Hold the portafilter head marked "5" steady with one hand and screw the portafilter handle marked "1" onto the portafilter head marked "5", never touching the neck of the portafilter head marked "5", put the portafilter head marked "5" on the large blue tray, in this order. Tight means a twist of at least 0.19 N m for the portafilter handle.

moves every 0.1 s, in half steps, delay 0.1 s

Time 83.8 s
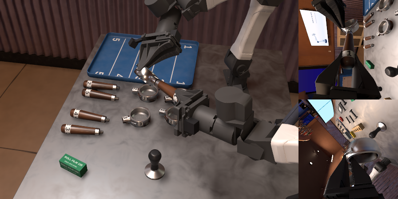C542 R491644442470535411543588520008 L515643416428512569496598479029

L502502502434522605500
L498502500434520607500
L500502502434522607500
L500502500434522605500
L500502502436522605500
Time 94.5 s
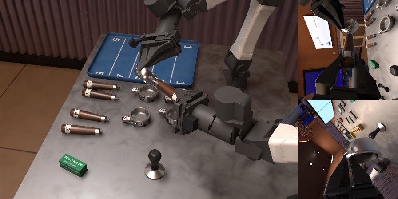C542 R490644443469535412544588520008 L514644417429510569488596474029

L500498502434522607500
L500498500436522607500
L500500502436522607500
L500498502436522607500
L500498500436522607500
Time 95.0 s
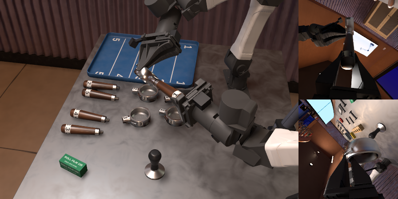C542 R490644443469535412544588520008 L515644417443492582419523446029

L500498500437522609500
L500500502436522607500
L500498502436522607500
L500498500434522607500
L500498500436520607500
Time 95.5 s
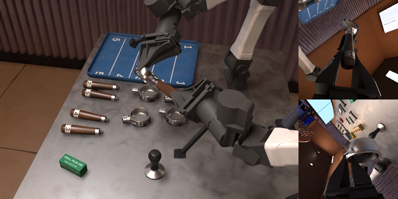C542 R490644443469535412544587520008 L515644417466500594437425477029

L500498500436520605500
L498498500442518598500
L498498498452514581500
L498498498467510554500
L498498498483504526500
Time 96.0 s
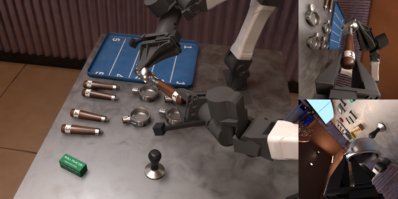C542 R490644442469535412544588520008 L515644418473522594511404526029

L500498502495502509500
hold
hold
L498498500500498500519
hold
hold
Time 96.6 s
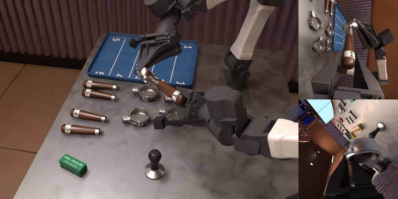C542 R490644442470535411544587519008 L515644418473524593518406530047

L500498500500500502500
L498498500507498489500
L500498502521494466500
L500498502538488438500
L498502500552484414500
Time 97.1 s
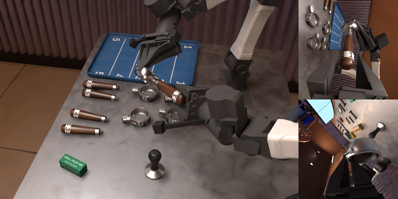C542 R490644442470535411544587519008 L515643418473519594502402521048

L500502500560482401500
L500502500564480395500
L502500500564480393500
L500502498563478391500
L498502498564478393500
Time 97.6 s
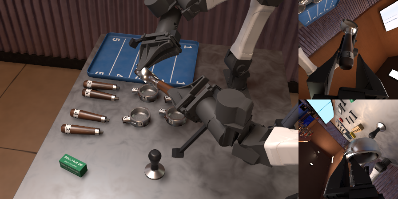C542 R490644442470535411544587519008 L515643418463497593428438469048

L498502500564480395500
L500502502564480395500
L502502500566480393500
L500502500564478395500
L500502500564478393500
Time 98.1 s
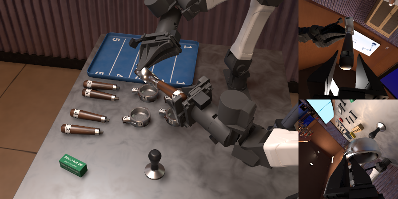C542 R490644442470535411544587519008 L514644417440493580425540447048

L500500500564478395500
L500496500566478395500
L500494500566478395500
L500494500564478395500
L500496500559480404500
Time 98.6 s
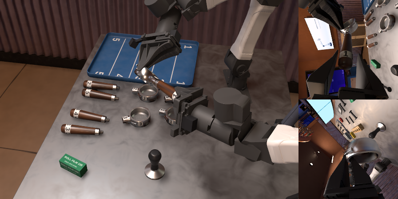C542 R490644442470535411544587519008 L514645417429515569503598482048

L500496500548484421500
L500496500533488446460
L502496502516494474460
L500498500505498493465
hold
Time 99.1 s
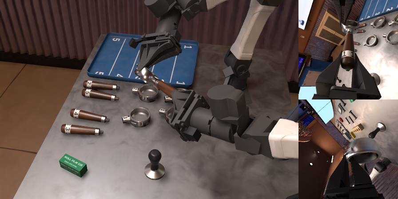C542 R491644442470535411544588520008 L514644417432529568550586513029

L500500500493504511500
L500500500479508532500
L502500502462514562500
L502500502448518586500
L500502500440520601500
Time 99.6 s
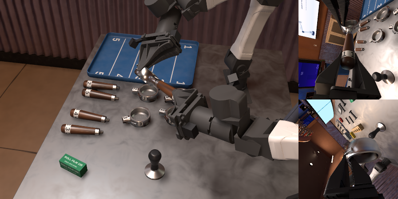C542 R491644442470535412544587520008 L514644417430521568524597495029

L500502500436522607500
L500502502435522609500
L502500502434522607500
L502500500436522605500
L500502500436522607500
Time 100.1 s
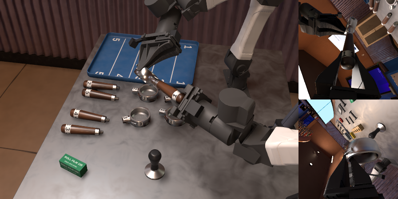C542 R490644443469535412544588520008 L514643418435496576438561451029

L500502500436522607500
L500500500434522607500
L500500500434520607500
L500500500436520607500
L498500500436520607500
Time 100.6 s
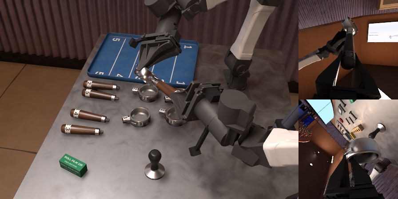C542 R490644443469536412544587520008 L515644418458493591418460459029

L498498500436520605500
L498498500436520607500
L498498498436520607500
L498498498443518596500
L498496498452516581500
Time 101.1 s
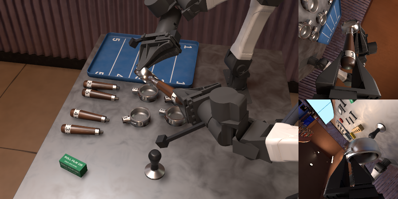C542 R490644443469536412544587520008 L515644418473515595485402511029

L500496498467510556500
L500496500485506528500
hold
hold
L500494500500500502519
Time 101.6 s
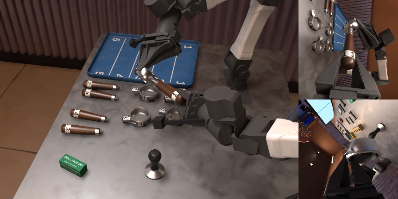C542 R490644443469535412544587520008 L515644418473524593518406529029

hold
hold
L498496498
L498496498502498498500
L498496500514496478500
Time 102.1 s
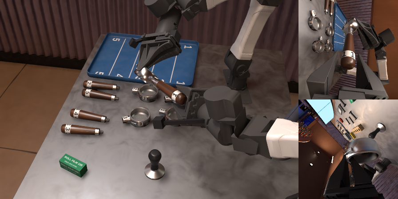C542 R490644443469535412544587520008 L515644418473524593518406529048

L496496500529490453500
L498498500545486425500
L498502498555482404500
L500504500560480395500
L500504500564478393500
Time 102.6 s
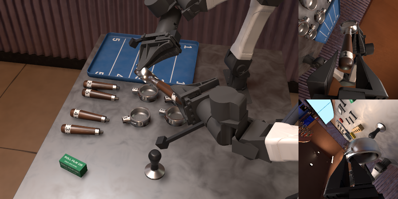C542 R490644443469535412544587520008 L514643418471508596462407496048

L500502498564478395500
L500502500566478393500
L500500502564480393500
L500502502564480393500
L500502500564480395500
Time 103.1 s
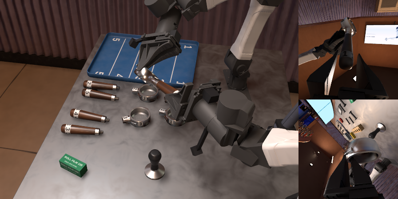C542 R490644443469535412544587520008 L514644418452492587414488451048

L500502500564478395500
L500502500564478393500
L500500500564478393500
L500496500564478395500
L500494500564478395500
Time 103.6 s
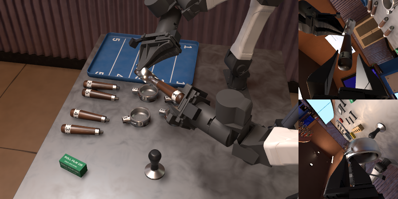C542 R490644443469535412544587520008 L514645418432503573459581458048

L500494500564478395500
L500496500562478399500
L500496500553480412500
L500496500541484432460
L500494500524490461460
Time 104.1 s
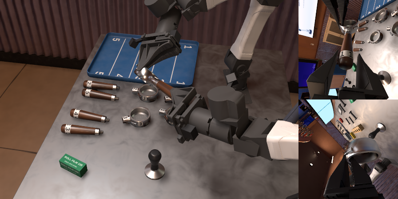C542 R490644443469535412544587520008 L514645418432526568541591505048

L500496500511496485460
L502500500502500496471
L502500502498502502500
L502500502486506522500
L502498502471512547500
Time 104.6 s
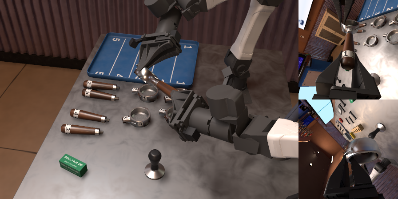C542 R490644443469536412544587520008 L514644418432529568549587512029

L502500504455518575500
L502500502443520594500
L502500504438524605500
L500502502434524607500
L502502504436524607500
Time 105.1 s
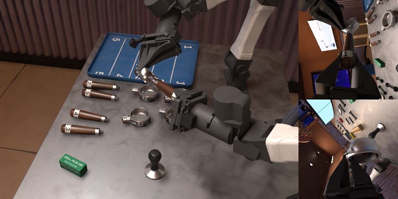C542 R490645443469536412544587520008 L514644418429507570478592469029

L502502502436522605500
L502502502436522605500
L502502502434522607500
L502502502436522607500
L500502502434522607500
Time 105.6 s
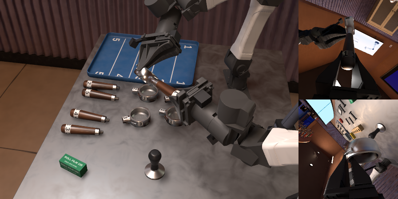C542 R490645443469536412545587520008 L514644418446491584416513447029

L500502500434522607500
L498502500434522607500
L498502500436520607500
L498502500436520607500
L498500498436520605500
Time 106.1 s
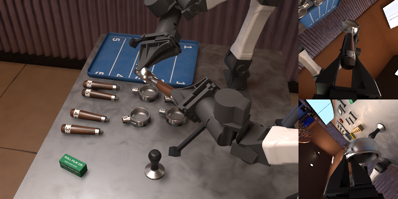C542 R490645443469536412545587520008 L515644419469502595444419483029

L498500498438518603500
L498500498447516590500
L496498496459512570500
L498498498476506541500
hold
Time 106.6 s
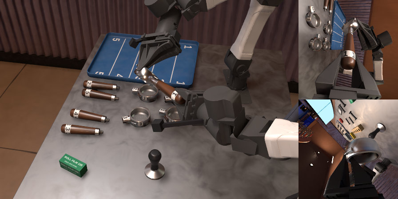C542 R490645443469536412545587520008 L515644419474523594515405528029

hold
L496496496500498502519
hold
hold
hold
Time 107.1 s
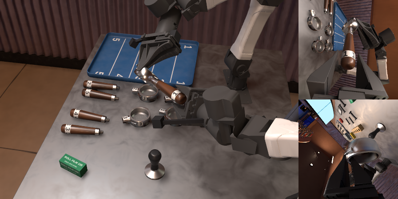C542 R490645443469536412545587520008 L515645419474524593518406529048

L498496498502498498500
L496498500514494477500
L496498500527490453500
L496498500545484425500
L500500500555482406500
L500502498562480395500
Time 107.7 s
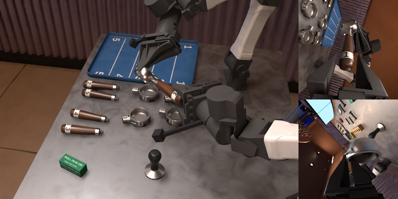C542 R490645443469536412545587520008 L514644419473513595480402507048

L500502500564480393500
L500502500563478391500
L498502498564478393500
L498502500564478393500
L500504500562480393500
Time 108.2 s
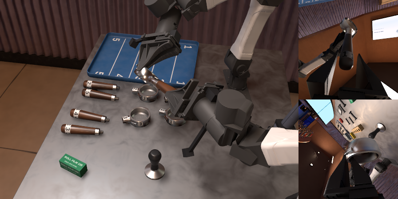C542 R490645443469536412545587520008 L514644418457492590416467457048

L500502500564480393500
L500500500564478395500
L500500500562478395500
L500500500562480395500
L500498500564478395500
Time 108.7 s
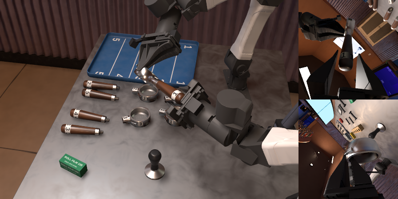C542 R490645443469536412545587520008 L514645418435499576443567452048

L500496502564478395500
L500494500564478393500
L500494500562478397500
L502496500553482412500
L500498498539484432460
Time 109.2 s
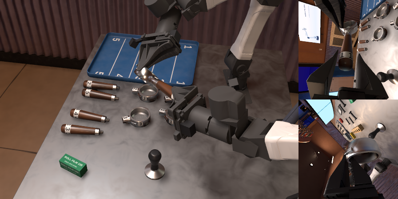C542 R490645443469536412545587520008 L514645418431523569529596498048

L502496502524492459460
L498494500511496485460
hold
L502502502498502502500
L502502500488504519500
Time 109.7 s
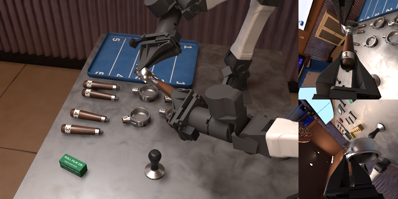C542 R490645443469536412544587520008 L514644418433529569550586513029

L502502502474510541500
L500502498460514566500
L502500500450518583500
L502502502445520592500
L502502502443520594500
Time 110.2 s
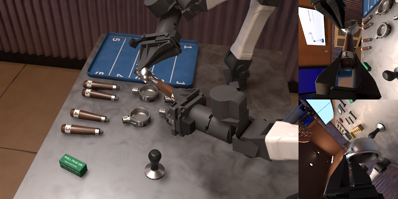C542 R490645443469536412544587520008 L514644418429515569504598482029

L502502502443520596500
L500500500443520596500
L500500500445520594500
L502500500447518592500
L502500500455516577500
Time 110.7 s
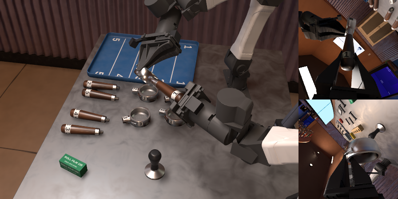C542 R490645443469536412544587520008 L514644419438495578431552449029

L500498500464512562500
L500498500469512553500
L500500500469512553500
L502500502469512553500
L502500502469512551500
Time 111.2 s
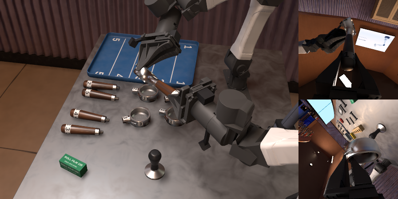C542 R490644443468535412543588520008 L514644419450491586414496449029

L502500500480508536500
L502502502488506519500
hold
L504504502
L504504502493504511531
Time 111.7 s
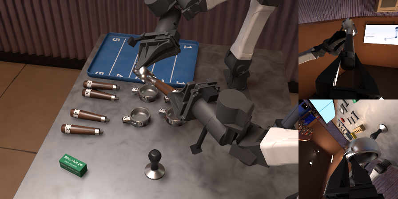C542 R490643442468534412541589520008 L513643418453491588415478453029

hold
L502504500495504507500
hold
hold
R501456492 L504502498
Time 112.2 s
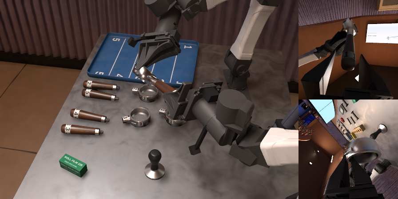C542 R490643442468534412542589520008 L514644419455491589415474454060

R497458494 L507502491
R492458503 L516498476
R482458518491496515500 L522494462
R470464541493504511500 L529492451
R460470558495512507500 L533492446
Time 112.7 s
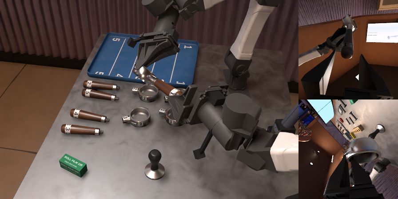C542 R488645446469535412544588519008 L517642413455491589415473455060

R455480575496522498500 L529496451
R454488583495530492500 L522498462
R455494591495536486500 L514502478
R459496597494538484500 L507504489
R466494598495538486500
